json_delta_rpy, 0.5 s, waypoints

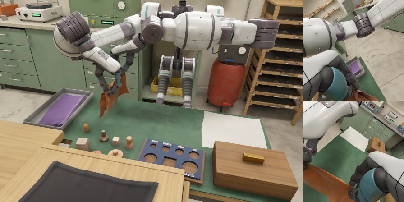R 793 -248 167, -1 -9 -100, 7 99 -9, 0, tips 22 50 151, 30 69 154, 6 69 153. L 638 -237 169, 0 -13 -99, 7 99 -13, 0, tips 11 -57 150, 30 -61 152, 5 -74 157. Camera 1501 22 576, -84 -11 -53, -15 99 3

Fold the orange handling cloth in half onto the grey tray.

{"right": {"rotation": {"roll": 0.4, "pitch": 0.0, "yaw": 0.1}, "thumb": {"thumb_x": 1.0, "thumb_y": 10.5, "thumb_z": -3.6}, "index": {"index_x": -0.6, "index_y": -8.8, "index_z": -3.2}, "middle": {"middle_x": 0.7, "middle_y": -2.9, "middle_z": -0.9}}, "left": {"position": {"x": 0.0, "y": 0.1, "z": 0.0}, "rotation": {"roll": 0.2, "pitch": -0.1, "yaw": 0.2}, "thumb": {"thumb_x": 12.0, "thumb_y": -10.1, "thumb_z": -3.0}, "index": {"index_x": -1.5, "index_y": 4.7, "index_z": -1.9}, "middle": {"middle_x": 1.7, "middle_y": 13.2, "middle_z": -6.2}}}
